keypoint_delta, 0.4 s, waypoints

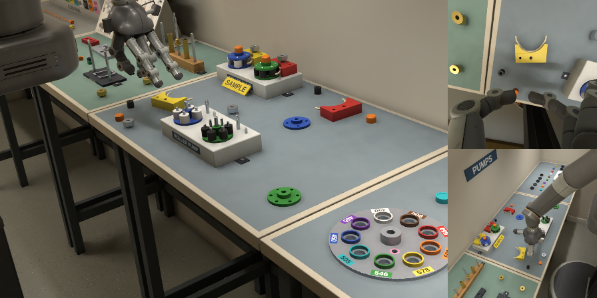R -262 495 1476, 0 100 0, 70 0 -71, 20, tips 0 -23 158, 30 124 158, 0 21 160, -30 124 157. Base. Camera 602, -4 44 90, 100 10 0

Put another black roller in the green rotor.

R465551552501501502498501499t500500500i500502498m500501501r500500500 B500500500
